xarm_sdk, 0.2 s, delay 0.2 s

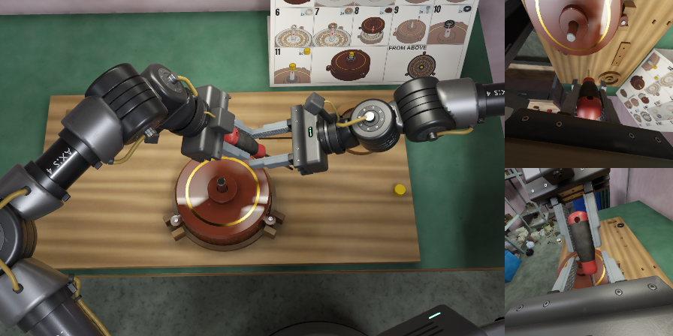R 515 56 197, 23 89 -39, 97 -25 0, 46. L 520 79 223, -15 -58 -80, 92 -37 10, 33. Base. Camera 143 167 1088, 35 -10 -93, -27 -96 0
right.set_servo_cartesian([514.9, 55.5, 196.6, -179.8, -66.8, 75.1])
right.set_gripper_position(357)
left.set_servo_cartesian([520.5, 78.6, 222.8, 173.2, 36.2, 64.0])
left.set_gripper_position(253)
base.move(0.0, 0.0, 0.0)

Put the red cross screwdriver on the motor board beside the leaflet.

right.set_servo_cartesian([514.8, 56.5, 197.0, -179.9, -66.8, 75.0])
right.set_gripper_position(48)
left.set_servo_cartesian([520.3, 78.1, 223.2, 173.1, 36.2, 64.0])
left.set_gripper_position(2)
base.move(0.2, 0.0, 0.0)
